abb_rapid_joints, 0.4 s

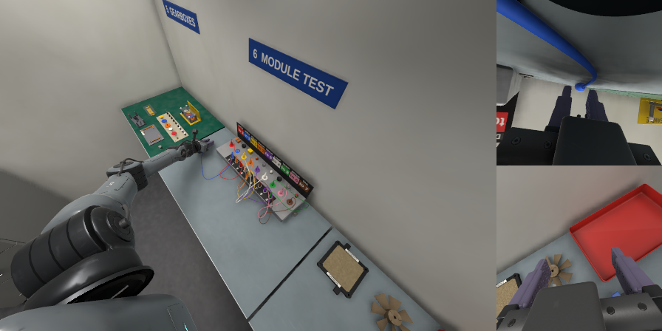R joints -6 -4 20 133 16 -77 -14, 454 -431 223, 68 -30 -67, -41 -91 0, 94. L joints 3 57 -19 46 -1 10 -112, 485 777 25, 81 31 -50, -36 93 -1, 25. Torso joints 479. Base. Head 50 55. Camera 206 56 802, 37 45 -82, 77 -64 0
T_ROB_R: MoveAbsJ [-6.4,-3.7,20.2,132.7,16.1,-77.1,-14.4], vmax, fine, tool0;
T_ROB_R: g_MoveTo 94.0;
T_ROB_L: MoveAbsJ [3.5,57.2,-19.0,45.9,-1.5,10.1,-112.1], vmax, fine, tool0;
T_ROB_L: g_MoveTo 24.8;
Set_torso [479.3];
Set_base [0.0,0.0,0.0];
Set_head [50.5,54.8];

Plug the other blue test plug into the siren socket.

T_ROB_R: MoveAbsJ [-6.3,-3.8,20.3,132.7,16.1,-77.1,-14.5], vmax, fine, tool0;
T_ROB_L: MoveAbsJ [6.3,55.9,-20.4,42.6,-2.0,11.1,-113.4], vmax, fine, tool0;
